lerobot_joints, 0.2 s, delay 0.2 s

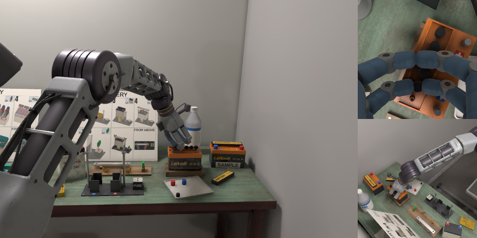R joints -67 42 64 -22 55 143, 691 677 95, 41 18 -89, 40 -91 0, 0, tips 18 -8 130, 18 6 130, -18 12 130, -18 -12 130. Torso joints 213. Camera 565 -303 454, 11 96 -25, 99 -10 4
{"j1.pos": -67.1, "j2.pos": 42.1, "j3.pos": 64.5, "j4.pos": -22.1, "j5.pos": 55.3, "j6.pos": 143.0, "grip.pos": 0, "thumb_x.pos": 18.4, "thumb_y.pos": -7.7, "thumb_z.pos": 130.1, "index_x.pos": 18.4, "index_y.pos": 5.6, "index_z.pos": 130.0, "middle_x.pos": -18.4, "middle_y.pos": 11.9, "middle_z.pos": 130.3, "ring_x.pos": -18.4, "ring_y.pos": -11.7, "ring_z.pos": 130.2, "t1.pos": 212.6}

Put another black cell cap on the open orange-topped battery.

{"j1.pos": -67.1, "j2.pos": 42.1, "j3.pos": 64.5, "j4.pos": -22.2, "j5.pos": 55.3, "j6.pos": 143.1, "grip.pos": 13, "thumb_x.pos": 18.4, "thumb_y.pos": -15.9, "thumb_z.pos": 131.1, "index_x.pos": 18.4, "index_y.pos": 15.8, "index_z.pos": 130.0, "middle_x.pos": -18.4, "middle_y.pos": 15.9, "middle_z.pos": 130.3, "ring_x.pos": -18.4, "ring_y.pos": -17.0, "ring_z.pos": 130.8, "t1.pos": 212.5}
